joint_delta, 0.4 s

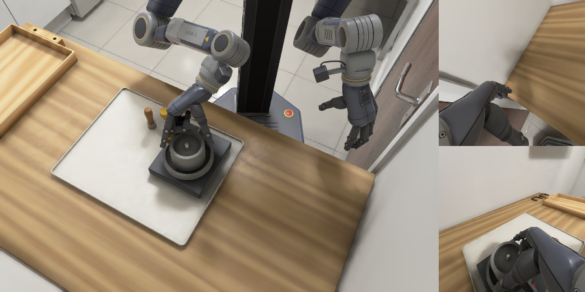R joints 43 38 -76 105 -14 -104 127, 532 -239 105, 61 6 -79, 9 -100 0, 68, tips 15 -9 124, 15 103 125, 6 43 74, -10 41 65, -22 39 58. L joints -39 36 31 101 -33 -108 28, 488 121 113, -16 -18 -97, -82 -52 23, 96, tips 15 11 123, 21 -104 125, 4 -104 126, -13 -105 122, -28 -103 103. Torso joints 642. Base. Camera 965 -160 834, -50 0 -87, -1 100 1

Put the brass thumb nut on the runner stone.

R492527520545522445481499t500501500i500500500m500500500r500500501l500500500 L500499500500500501500500t500499501i500500500m500500500r500500500l500500500 B500500500
